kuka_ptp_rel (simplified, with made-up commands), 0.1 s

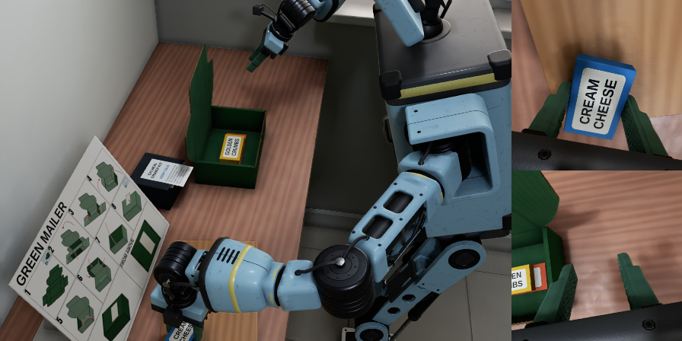R joints 96 78 -83 132 55 -68 61, 459 -340 1016, 58 1 -81, -1 -100 -2, 44. L joints 87 60 -82 76 83 -78 -91, 516 472 875, 0 0 -100, -96 29 -1, 52. Torso joints 473. Base. Camera 314 1189 1982, 6 -74 -67, -100 -10 2

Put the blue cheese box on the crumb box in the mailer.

R: PTP_REL {A1 0.00, A2 -0.06, A3 -0.01, A4 -0.07, A5 0.01, A6 -0.01, A7 -0.02}
L: PTP_REL {A1 1.68, A2 0.52, A3 0.99, A4 1.79, A5 0.25, A6 -2.75, A7 1.33}
L: GRIP(49.6)
